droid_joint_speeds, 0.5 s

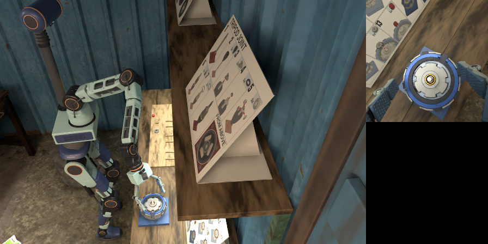R joints 13 64 -61 104 -80 -46 -75, 387 -507 918, 30 -36 -88, -76 -65 0, 119. Torso joints 420. Base. Camera 434 -1378 2135, 9 75 -65, 99 -14 -2

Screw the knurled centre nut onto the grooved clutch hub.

[-0.38, -0.21, -0.11, 0.34, -0.23, -0.08, -0.12, 0.65, 0.001, 0.000, 0.000, 0.000]
